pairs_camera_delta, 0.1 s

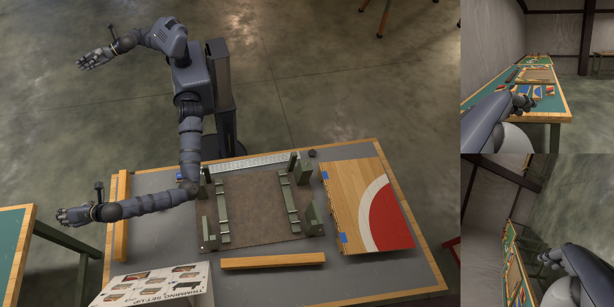R -676 -421 1339, -49 72 -50, -80 -15 58, 96, tips 15 -12 123, 21 106 124, 4 106 125, -13 107 122, -28 104 102. L -606 212 1130, -51 -3 86, 84 -24 49, 96, tips 15 12 123, 21 -106 124, 4 -106 125, -13 -107 122, -28 -104 102. Base. Camera 1339, -5 -51 -86

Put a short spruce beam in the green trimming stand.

R: position x=+0 y=+0 z=+0 | L: position x=+22 y=-1 z=+34 rotation rx=+5.1 ry=+9.1 rz=+2.5 middle middle_x=+0 middle_y=+0 middle_z=+0 | base forward=+0 left=+0 turn_left=+0.0
